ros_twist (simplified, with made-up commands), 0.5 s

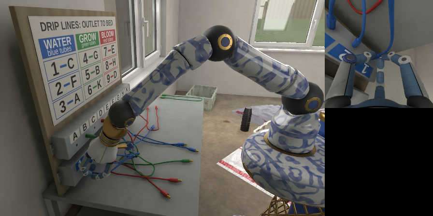R 738 -33 69, 45 -18 -87, 10 98 -15, 11, tips 0 -17 145, 10 10 145, -4 8 142. Base. Camera 608 530 529, -16 -90 -40, -98 18 0

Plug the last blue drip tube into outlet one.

twist: {linear: {x: -0.023, y: 0.004, z: 0.000}, angular: {x: -0.09, y: 0.01, z: 0.16}}
gripper: {position: 0.017}
thumb: {thumb_x: 0.000, thumb_y: 0.000, thumb_z: 0.002}
index: {index_x: 0.011, index_y: -0.001, index_z: 0.003}
middle: {middle_x: -0.018, middle_y: 0.003, middle_z: 0.007}
cmd_vel: {linear: {x: 0.000, y: 0.000}, angular: {z: 0.000}}
